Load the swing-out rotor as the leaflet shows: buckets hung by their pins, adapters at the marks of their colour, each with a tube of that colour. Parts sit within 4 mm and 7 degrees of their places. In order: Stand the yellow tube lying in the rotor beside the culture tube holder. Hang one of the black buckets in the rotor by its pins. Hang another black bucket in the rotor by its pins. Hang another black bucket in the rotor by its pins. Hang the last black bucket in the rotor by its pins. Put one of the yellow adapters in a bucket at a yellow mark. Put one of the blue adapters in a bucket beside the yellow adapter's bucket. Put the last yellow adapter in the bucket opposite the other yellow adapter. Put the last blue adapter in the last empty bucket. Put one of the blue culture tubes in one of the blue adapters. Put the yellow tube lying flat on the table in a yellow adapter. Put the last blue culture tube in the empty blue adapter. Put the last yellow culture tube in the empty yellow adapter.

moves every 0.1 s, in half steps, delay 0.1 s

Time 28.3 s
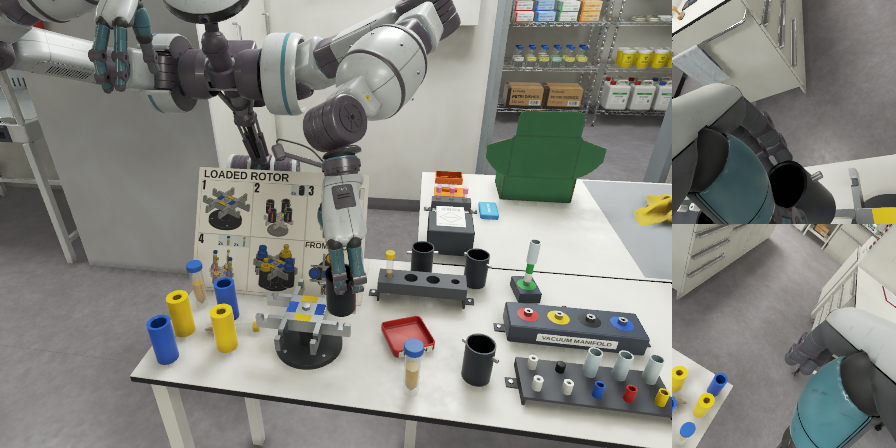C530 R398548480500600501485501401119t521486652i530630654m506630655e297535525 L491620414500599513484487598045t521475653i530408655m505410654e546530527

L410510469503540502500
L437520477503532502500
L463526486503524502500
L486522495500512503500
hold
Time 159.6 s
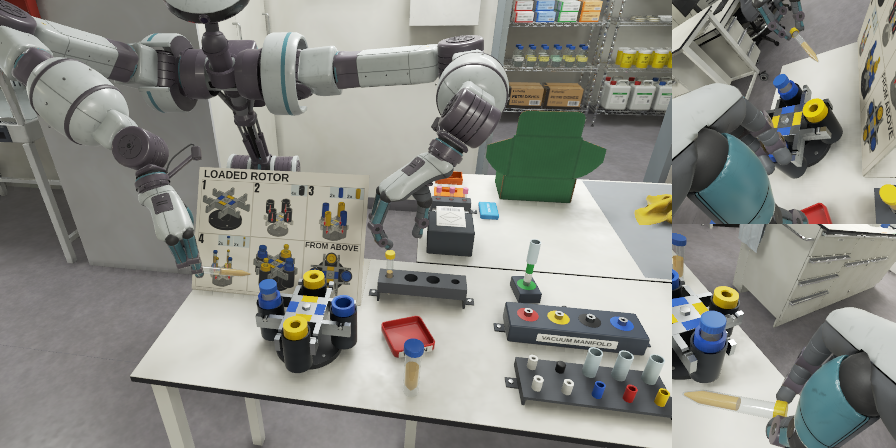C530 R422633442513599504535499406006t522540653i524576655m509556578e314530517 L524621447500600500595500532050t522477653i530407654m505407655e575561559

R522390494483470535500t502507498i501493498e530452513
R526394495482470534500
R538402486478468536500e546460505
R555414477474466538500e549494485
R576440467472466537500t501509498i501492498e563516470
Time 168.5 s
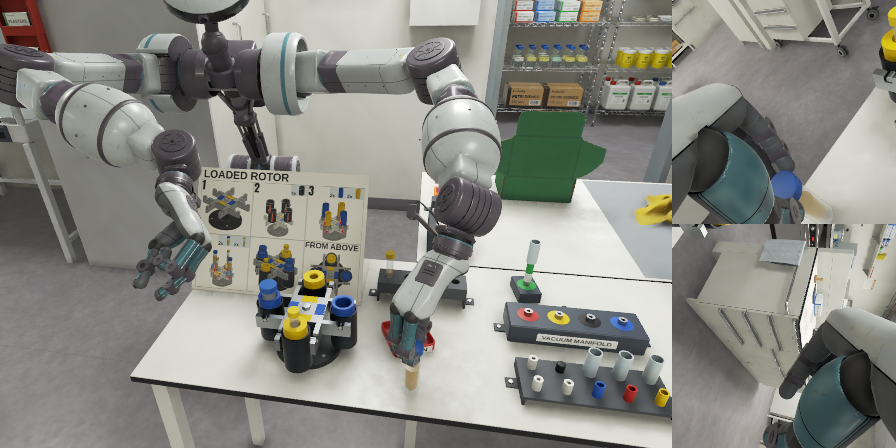C530 R418617402452553430583501444016t522533653i523584655m509554593e326552506 L525647398499600500561501579028t521467653i530419655m506419655e552559523

Lt502483496i500511497m500505498
Lt502485496
Lt502485496m500505498
Li499511497m500506498
hold
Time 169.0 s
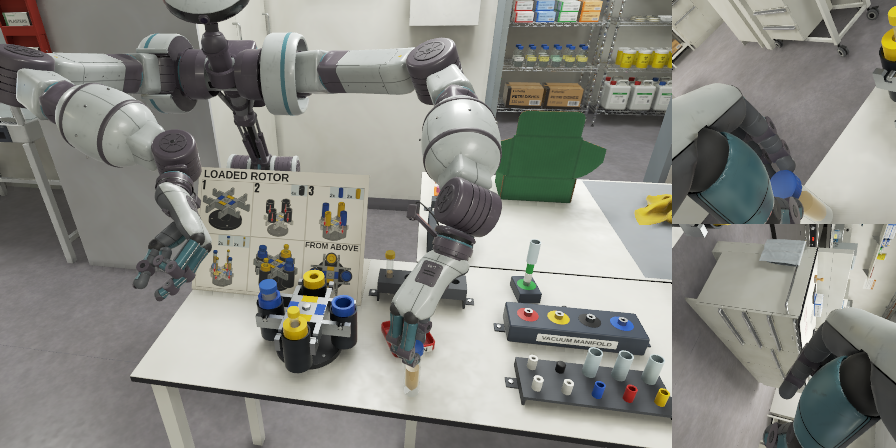C530 R418617402452553430583501444016t522533653i523584655m509554593e326552506 L525647398499600500561501579025t522465653i530419655m505420654e552559523

hold
L499470502
L498438503
L492406507500504500500
L486396515500508500500
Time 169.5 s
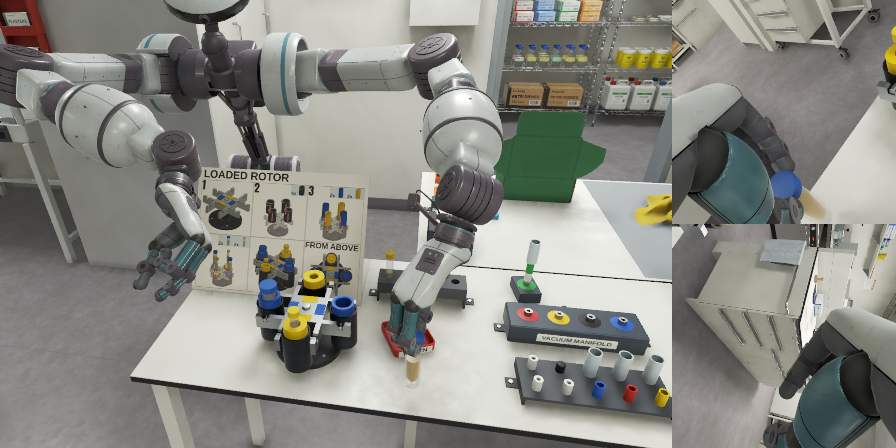C530 R418617402452553430583501444016t522533653i523584655m509554593e326552506 L524639398499600500562501579025t522465653i530419655m505421654e553557524

L477390520500512500500
L470396530501514498500
L452418544501516498500
L435442559501516498500
L423472572502516501500
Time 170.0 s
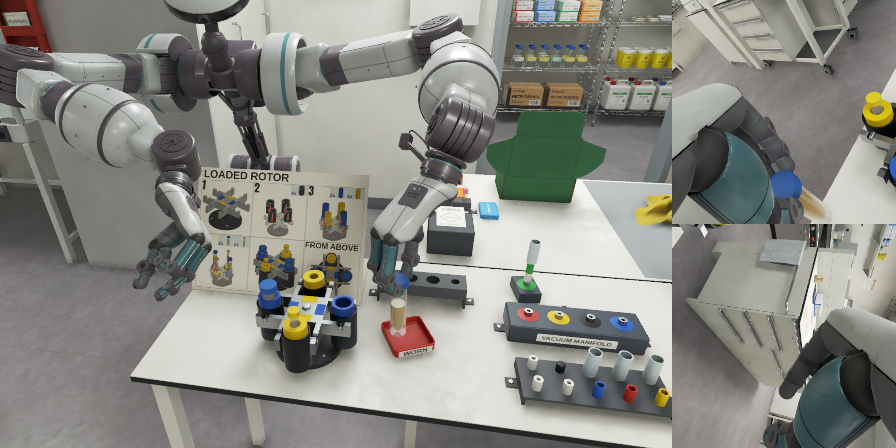C530 R418617402452553430583501444016t522533653i523584655m509554593e326552506 L516615406500600499570501571025t522465653i530419655m505421654e556547531

L419488574502516501500
L425500569502514501500
L435502559502512501500
L450502545502508501500
L467500530502506501500
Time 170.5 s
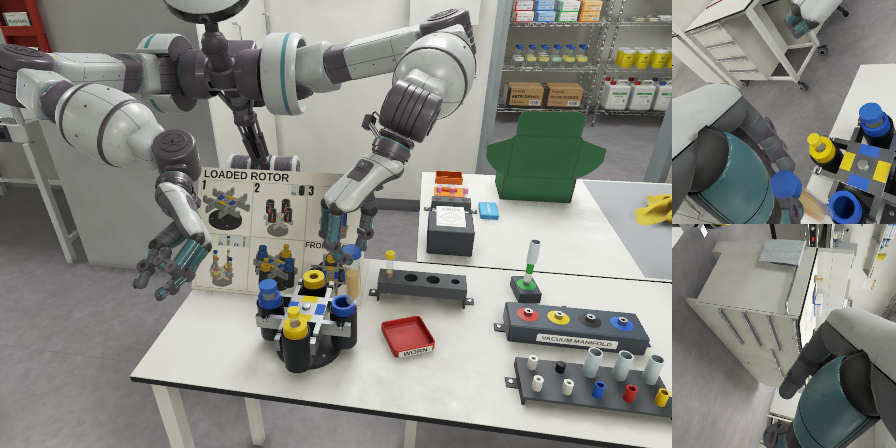C530 R418617402452553430583501444016t522533653i523584655m509554593e326552506 L498612423500600499578500562025t522465653i530419655m505421654e562544540

L482500517
hold
hold
hold
L503512500500500503500
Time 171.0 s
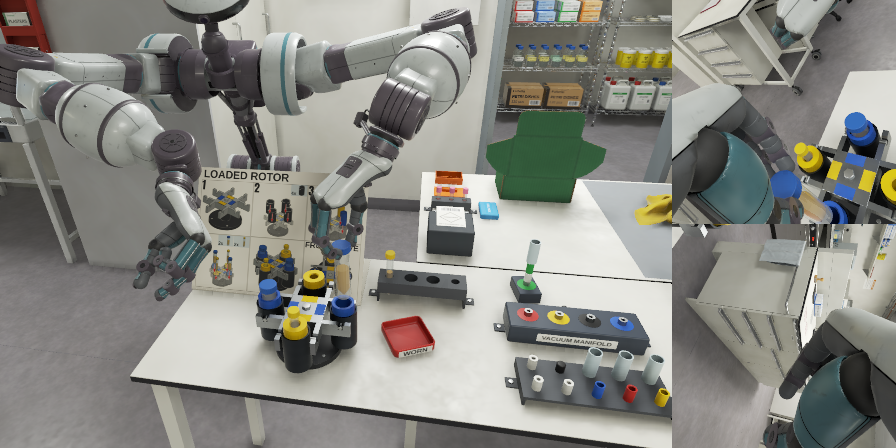C530 R418617402452553430583501444016t522533653i523584655m509554593e325552506 L495612426500600500579500561025t522465653i530419655m505421654e562544541

L503522500502500504500
L503528502502500504500
L500526500
L500528500
L500532500
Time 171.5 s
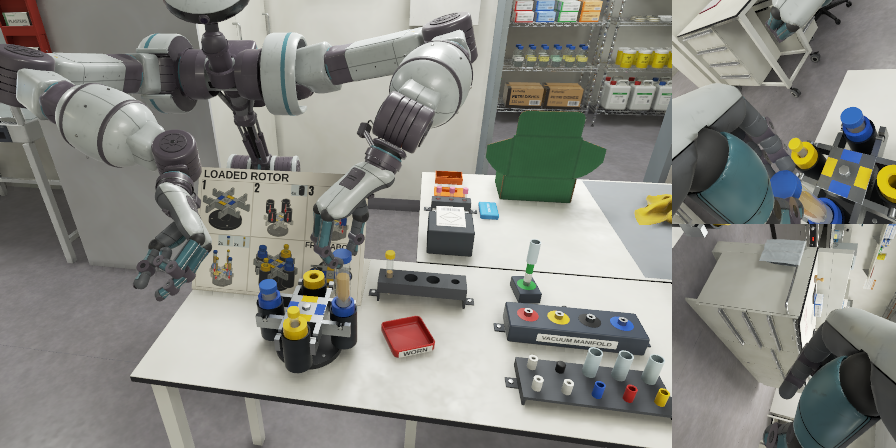C530 R418617402452553430583501444016t522533653i523584655m509554593e326552506 L495618427497600501579502561025t522465653i530419655m505421654e563546541

L499540502
L500546500
L500550500
L502550501
L500548500
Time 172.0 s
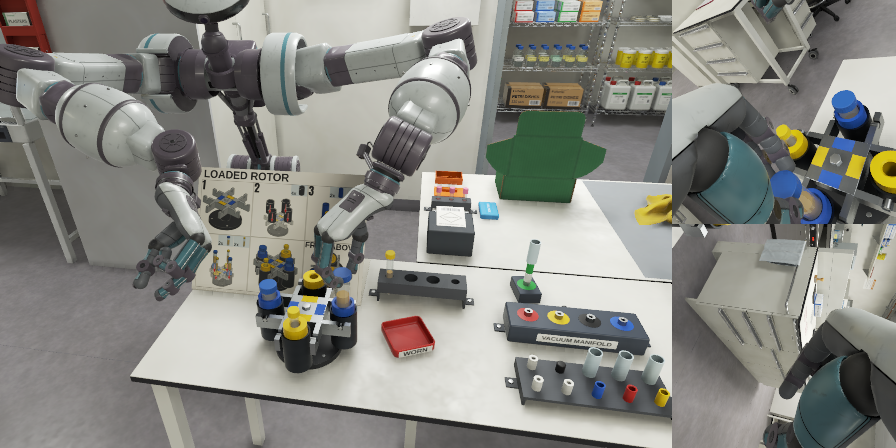C530 R418617402452553430583501444016t522533653i523584655m509554593e326552506 L495629427497600501579502561025t522465653i530419655m505421654e563549539

L500546500t500485497m501505499
L500538500498500499500
L500528500
L500512500
hold
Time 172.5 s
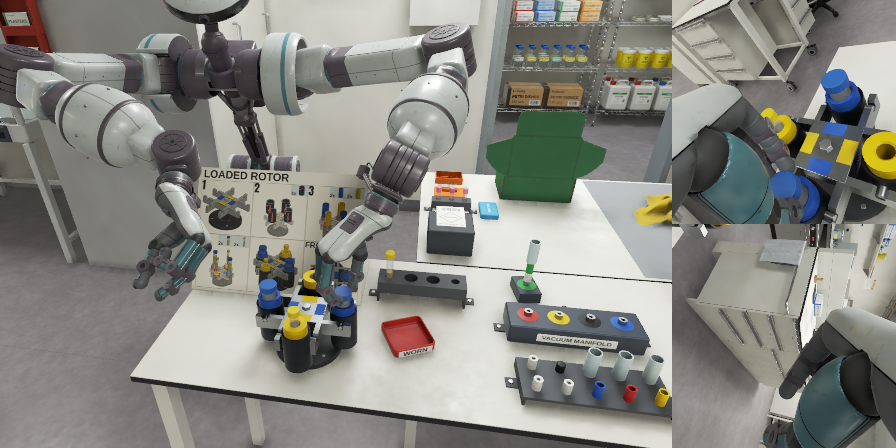C530 R418617402452553430583501444016t522533653i523584655m509554593e326552506 L495638427498600500579502561025t521465653i530420655m506421655e562552538

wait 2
L500504500t501488497i500508498m500504499
Lt500496499i500503499m500501499
Lt500501500i500499500m500499500
hold
Lt500501500i500499500m500499500
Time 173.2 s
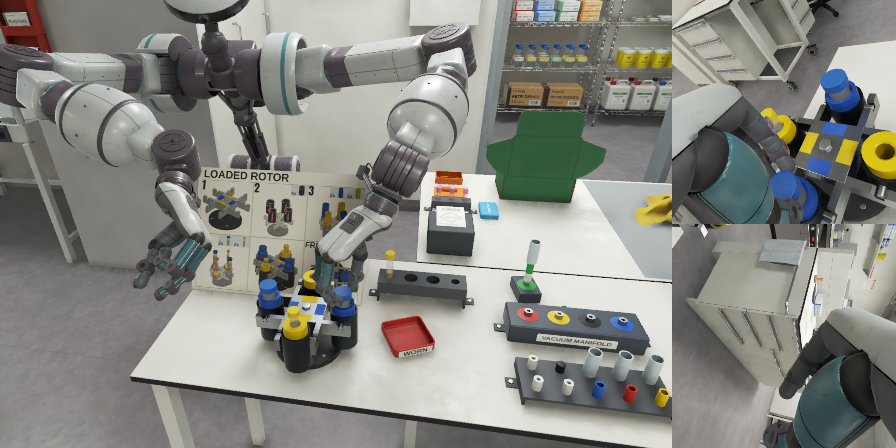C530 R418617402452553430583501444016t522533653i523584655m509554593e326552506 L495638427498600500579502561028t521467653i530418655m506419655e563553538

Lt500501500i500499500m500499500
Lt500503500i500497500m500497500
Lt500505500i500494500m500493500
Lt501504500i500496500m500495500
Lt501501500
